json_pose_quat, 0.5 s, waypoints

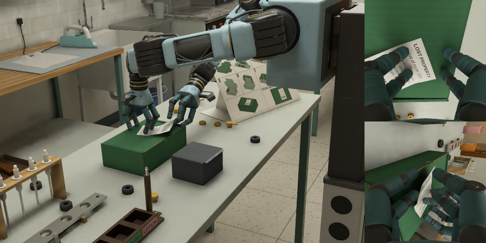R 446 50 114, 0 85 -53, 0 53 85, 18, tips 19 -17 131, 19 17 131, -19 17 131, -19 -17 132. L 547 112 95, 3 0 -100, 100 0 3, 45, tips 19 31 131, 19 -30 131, -19 -27 131, -19 30 131. Base. Camera -335 1255 662, 50 -79 -36, -85 -52 -4
{"right": {"position": [0.446, 0.050, 0.114], "rotation": [0.001, -0.001, 0.874, 0.486], "gripper": 0.018, "thumb": [0.019, -0.017, 0.131], "index": [0.019, 0.017, 0.131], "middle": [-0.019, 0.017, 0.131], "ring": [-0.019, -0.017, 0.132]}, "left": {"position": [0.547, 0.112, 0.095], "rotation": [0.011, 0.707, 0.708, 0.009], "gripper": 0.045, "thumb": [0.019, 0.031, 0.131], "index": [0.019, -0.030, 0.131], "middle": [-0.019, -0.027, 0.131], "ring": [-0.019, 0.030, 0.131]}, "base": [0.000, 0.000, 0.000]}

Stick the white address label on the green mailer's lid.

{"right": {"position": [0.440, -0.052, 0.165], "rotation": [-0.001, -0.001, 0.874, 0.486], "thumb": [0.019, -0.018, 0.131], "middle": [-0.019, 0.018, 0.132], "ring": [-0.019, -0.017, 0.131]}, "left": {"position": [0.546, 0.112, 0.110], "rotation": [0.011, 0.707, 0.707, 0.009], "gripper": 0.043, "thumb": [0.019, 0.030, 0.131], "index": [0.019, -0.031, 0.131], "middle": [-0.019, -0.031, 0.131]}}
